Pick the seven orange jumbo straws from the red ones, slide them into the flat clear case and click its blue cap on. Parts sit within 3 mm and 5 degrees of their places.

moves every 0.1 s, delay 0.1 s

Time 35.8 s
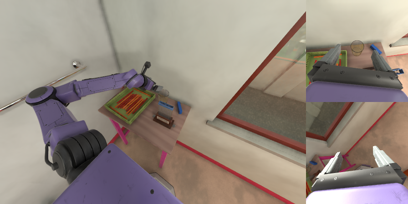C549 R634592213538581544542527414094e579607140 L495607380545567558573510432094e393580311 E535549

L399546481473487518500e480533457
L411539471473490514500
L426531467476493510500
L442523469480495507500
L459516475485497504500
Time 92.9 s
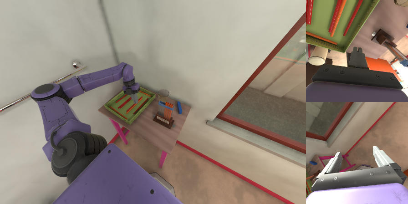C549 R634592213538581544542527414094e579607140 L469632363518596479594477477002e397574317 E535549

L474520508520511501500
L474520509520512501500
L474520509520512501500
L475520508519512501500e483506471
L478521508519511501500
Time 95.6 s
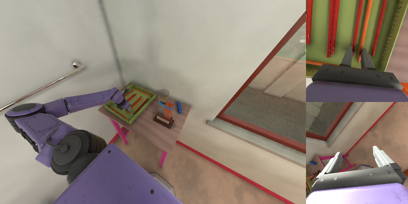C549 R634592213538581544542527414094e579607140 L453658369516596524582500443028e386579301 E535549

L500498500
L500495499
L500494495
L500495490
L500497485
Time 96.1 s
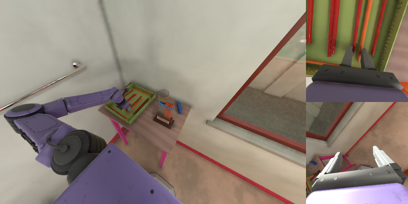C549 R634592213538581544542527414094e579607140 L453657369516596524582500443028e386579300 E535549

L500499484
hold
L500500494
hold
L500500500500500500485
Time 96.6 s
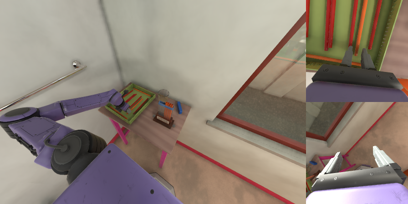C549 R634592213538581544542527414094e579607140 L453656364516596524582500443028e384580296 E535549

hold
hold
hold
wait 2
L500504500
L500508499
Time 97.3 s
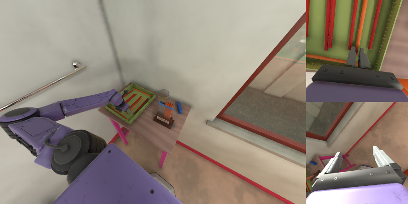C549 R634592213538581544542527414094e579607140 L453657364516596524582500443013e384580296 E535549

L500511499
L499511499
L500507500
hold
L500501500
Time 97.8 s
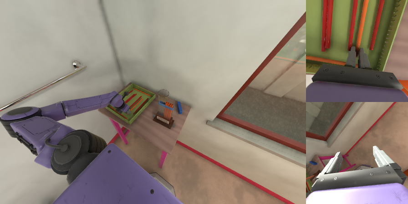C549 R634592213538581544542527414094e579607140 L452660363516596524582500443013e385580297 E535549

hold
hold
L500500500500500500496
hold
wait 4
L500493500
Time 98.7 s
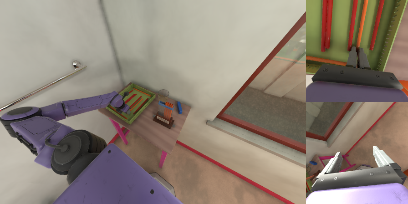C549 R634592213538581544542527414094e579607140 L452660363516596524582500443010e385580297 E535549

L500485500499499500500
L502469499497498500500
L504456498494496500500
L511447497489493499500
L517446496485491499500
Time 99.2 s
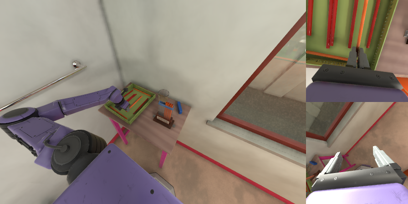C549 R634592213538581544542527414094e579607140 L454647363516597519585497447010e384580296 E535549

L523450494481489499500
L526455493479488499500
L527459492478488499500
L528460493479488499500
L528460493479488499500
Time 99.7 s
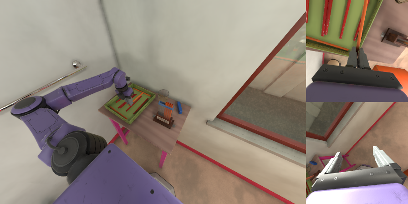C549 R634592213538581544542527414094e579607140 L463630360516599496591483463010e389577306 E535549

L528459493479488500500
L527459493479488500500
L527459493479487499500
L528460493479487499500
L528459493479487499500
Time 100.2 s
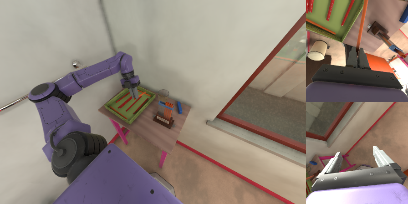C549 R634592213538581544542527414094e579607140 L474612357520593469596475487010e399571319 E535549

L528459493479488499500
L528459493479488499500
L528459494480488499500
L528458494479488499500
L528458495479487499500
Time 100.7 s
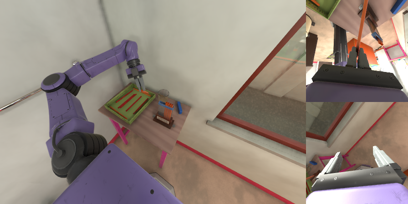C549 R634592213538581544542527414094e579607140 L488593354530578445595474515010e410565329 E535549

L528458495479487499500
L529458495479487499500e519497511
L529458495479488499500e518499510
L529461494479488498500
L529465494480488498500
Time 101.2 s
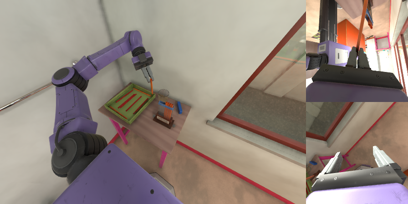C549 R634592213538581544542527414094e579607140 L500575352542558430590482539010e418563333 E535549

L530471493479487499500
L530476493479487499500
L529483493480488499500
L527489493482489499500
L521494494486491499500
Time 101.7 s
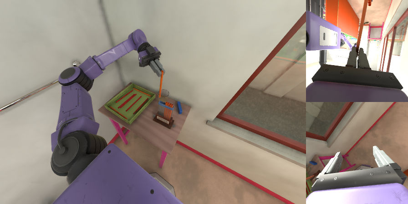C549 R634592213538581544542527414094e579607140 L512565349556536425581495558010e421564335 E535549

L515497495490494499500
hold
hold
L501501500500499500500
hold
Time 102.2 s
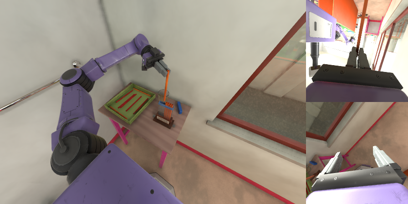C549 R634592213538581544542527414094e579607140 L516564348560529425578500563010e421565335 E535549

L500500500
hold
L499500500
L500505500
L500510500499500499500
L500517500
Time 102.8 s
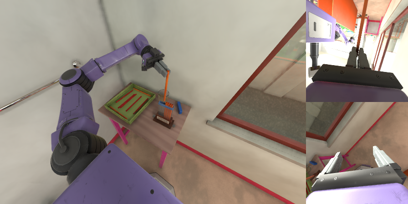C549 R634592213538581544542527414094e579607140 L516566348560529426578500563010e421566335 E535549

L500521500
L500525500
L500529500
L500540500
L500552500
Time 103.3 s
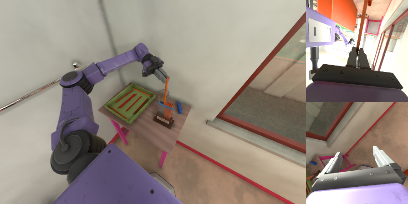C549 R634592213538581544542527414094e579607140 L516577348561528425578500563010e420569334 E535549

L500561500
L499565500
L499563500
L500557499
L500544499
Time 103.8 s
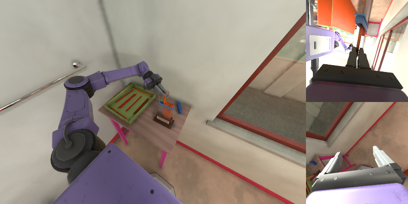C549 R634592213538581544542527414094e579607140 L516603348560528425578500563010e420575335 E535549

L500530500501500501508
L500516500
hold
L500502500500500500500
hold
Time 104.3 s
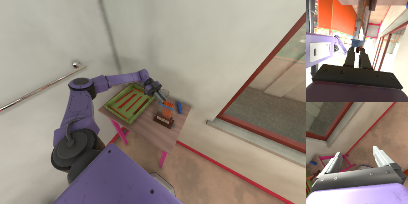C549 R634592213538581544542527414094e579607140 L516611348560529425578500563018e421576335 E535549

hold
hold
hold
L496499504502500502500
L492499508504499504500
L482500514507498507500
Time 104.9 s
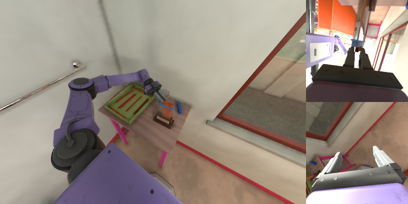C549 R634592213538581544542527414094e579607140 L515611349560531426578500563018e421576335 E535549

L473504516510498511500
L463510513513498514500
L456517507515498516505
L452521501516498517500
L450523499517498517500
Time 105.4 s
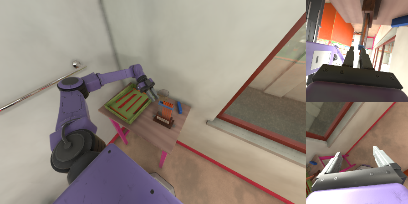C549 R634592213538581544542527414094e579607140 L500616353554555436575503566023e412573330 E535549

L452523499517498518500
L454522499517497518500
L458522500517497518500
L460521500517497517500
L464521501516498517500
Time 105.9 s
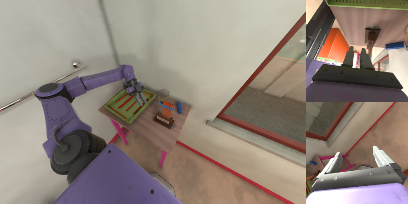C549 R634592213538581544542527414094e579607140 L481625353539581455571505571023e399573320 E535549

L466520501516498518500
L470520502516498518500
L472519502517498518500
L473518502517497517500
L473518502516497517500
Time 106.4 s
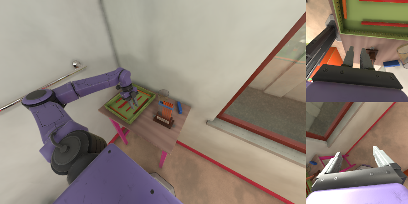C549 R634592213538581544542527414094e579607140 L468634354518596478567504574023e393575313 E535549

L473517502516497517500
L473517502516498518500e494499492
L473516502517498518500e494498492
L473517502517498518500
L475519502516497516500
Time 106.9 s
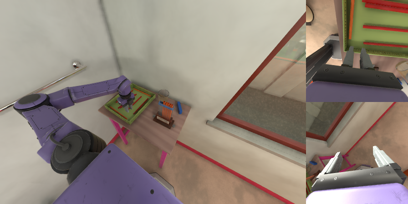C549 R634592213538581544542527414094e579607140 L456642355493600503563503578023e390575308 E535549

L479521502514497515500
L486521502511498511500
L492519501507499508500
L497513501
hold
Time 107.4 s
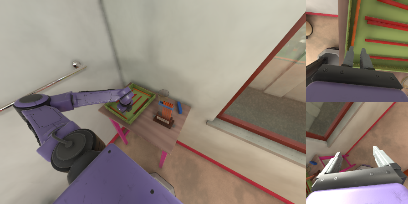C549 R634592213538581544542527414094e579607140 L450650355477596517560500580023e391575309 E535549

hold
hold
L500503499
L500508500
L500516500
L501521500
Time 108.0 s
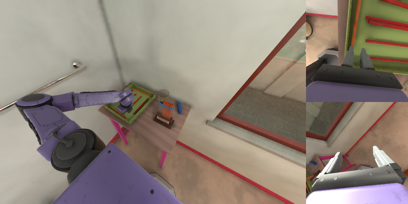C549 R634592213538581544542527414094e579607140 L450652356477596517560500580023e391575310 E535549

L501520500
L500516500
hold
L500504500
L502501503
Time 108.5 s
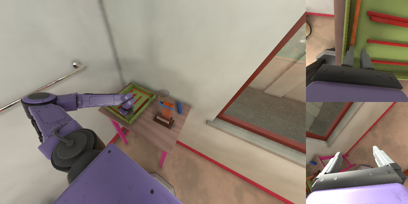C549 R634592213538581544542527414094e579607140 L450658356477596517560500580023e393576312 E535549

L504501506
L505501508
L505501508
L504501506
L502500503
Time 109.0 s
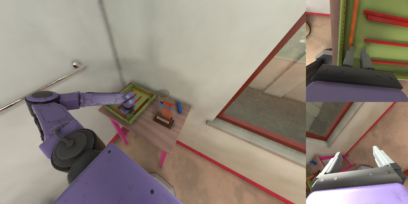C549 R634592213538581544542527414094e579607140 L452659358477596517560501580023e394576314 E535549

L500497501
L499494499
L497494496
L495496492
L493498488
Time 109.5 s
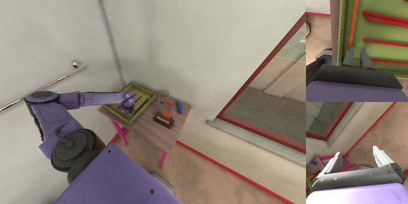C549 R634592213538581544542527414094e579607140 L452657358477596517560500580023e394576314 E535549

L493499488
L495499491
hold
hold
L500500500500499500490
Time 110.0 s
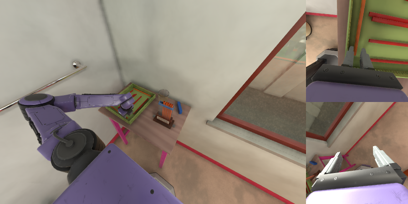C549 R634592213538581544542527414094e579607140 L450657354477596517560500580023e391576310 E535549

hold
hold
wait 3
L498503498
L497507496
L497510496
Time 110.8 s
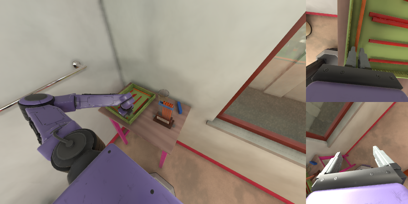C549 R634592213538581544542527414094e579607140 L450657354477596517560500580013e391576310 E535549

L498511498
L500508500
L500505500
hold
hold
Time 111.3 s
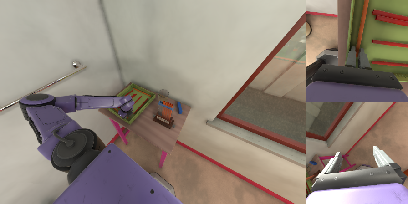C549 R634592213538581544542527414094e579607140 L449661353477596517560500580013e392576310 E535549

hold
L500500500500500500496
hold
hold
hold
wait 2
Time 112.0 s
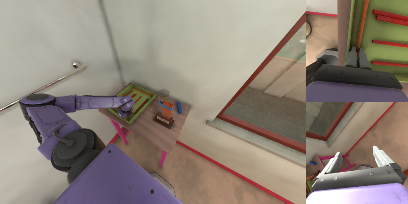C549 R634592213538581544542527414094e579607140 L449661353477596517560500580009e392576310 E535549

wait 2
L500493500
L501484500
L503468499499500498500
L507454498497500495500
L516444497494500492500
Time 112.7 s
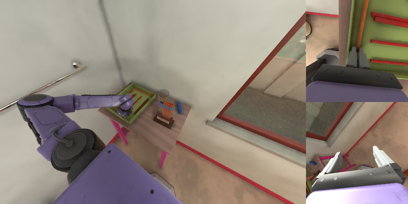C549 R634592213538581544542527414094e579607140 L449654353478596517560500580009e390576307 E535549

L525439496492500488500
L535439495489499485500
L541440494488499483500
L545441493487499482500
L546441493487499481500
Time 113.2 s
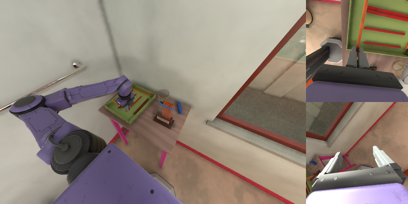C549 R634592213538581544542527414094e579607140 L462629351497600504559499581009e391575309 E535549

L547440493487499481500
L547440493487499481500
L547439493487499481500
L546440493487499481500
L546439493487498480500
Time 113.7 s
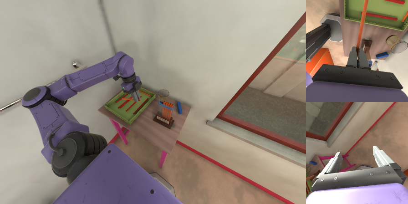C549 R634592213538581544542527414094e579607140 L481603348524596485557498582009e398570318 E535549

L545439493487498480500e519488519
L544441495487498479500e519492518
L542446496486499479500e519492516
L538454498486499479500e514496512
L533461500486499479500
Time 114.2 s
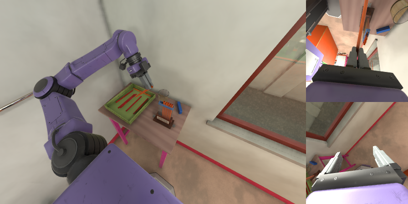C549 R634592213538581544542527414094e579607140 L500579345550581469555498583009e405566325 E535549

L526470503486498479500
L522477505486498479500
L517484507486498479500
L514489508486498479500
L511492508486498480500
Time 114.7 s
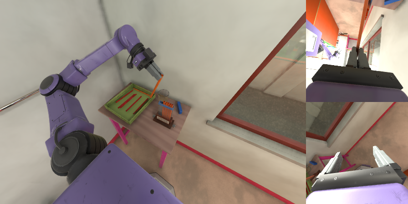C549 R634592213538581544542527414094e579607140 L510567347571555456553499585009e406567326 E535549

L510493507488498482500
L507495506491499486500
L505496504494499490500
hold
L501499501498499497500
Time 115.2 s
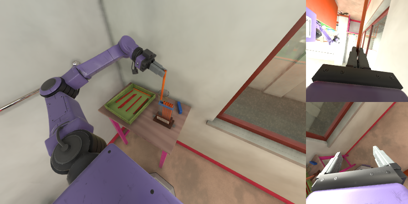C549 R634592213538581544542527414094e579607140 L514565349581531451552500586009e405569325 E535549

hold
hold
hold
L500505499
L501510499
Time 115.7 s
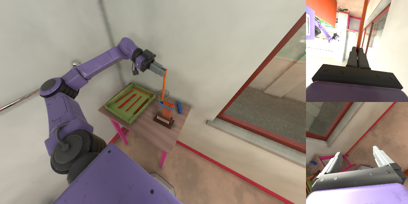C549 R634592213538581544542527414094e579607140 L514565349582529451551500586009e405570325 E535549

L500517499
L500521499
L500525500
L500530500
L500540500
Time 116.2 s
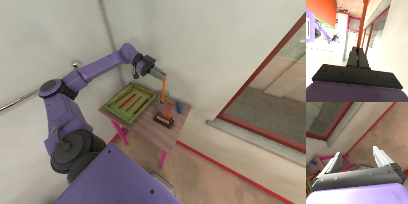C549 R634592213538581544542527414094e579607140 L514573349582529451551500586009e404571324 E535549

L500551500
L500561500
L500565500
L499563500
L499557499
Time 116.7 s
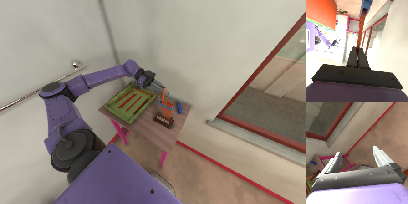C549 R634592213538581544542527414094e579607140 L514596349582529451551500586009e403574324 E535549

L499544499
L500530499500500500509
L500516500
hold
hold
